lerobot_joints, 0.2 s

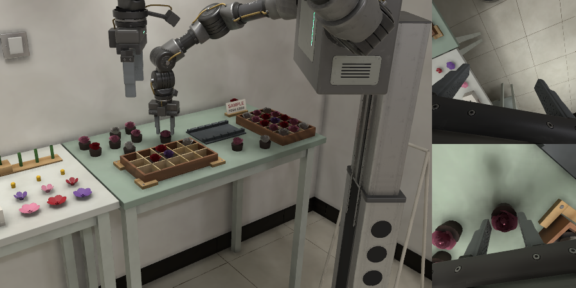R joints 72 36 -111 57 -56 4 35, 565 -421 46, -1 0 -100, -99 17 0, 46. L joints 130 30 -129 93 -72 33 146, 555 304 453, 0 0 -100, 0 100 0, 110. Torso joints 934. Base. Camera 400 1273 738, -2 -91 -40, -100 2 1
{"right_j1.pos": 72.3, "right_j2.pos": 36.2, "right_j3.pos": -111.2, "right_j4.pos": 57.4, "right_j5.pos": -55.9, "right_j6.pos": 4.0, "right_j7.pos": 34.9, "right_grip.pos": 41, "left_j1.pos": 129.5, "left_j2.pos": 30.1, "left_j3.pos": -128.6, "left_j4.pos": 92.9, "left_j5.pos": -72.1, "left_j6.pos": 32.6, "left_j7.pos": 146.4, "left_grip.pos": 100, "t1.pos": 933.7, "forward.pos": 0.0, "left.pos": 0.0, "turn_left.pos": 0.0}

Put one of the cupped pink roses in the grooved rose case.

{"right_j1.pos": 72.4, "right_j2.pos": 36.5, "right_j3.pos": -111.1, "right_j4.pos": 57.8, "right_j5.pos": -56.0, "right_j6.pos": 3.9, "right_j7.pos": 35.0, "right_grip.pos": 39, "left_j1.pos": 129.6, "left_j2.pos": 30.2, "left_j3.pos": -128.6, "left_j4.pos": 93.0, "left_j5.pos": -72.1, "left_j6.pos": 32.5, "left_j7.pos": 146.4, "left_grip.pos": 100, "t1.pos": 933.7, "forward.pos": 0.0, "left.pos": 0.0, "turn_left.pos": 0.0}
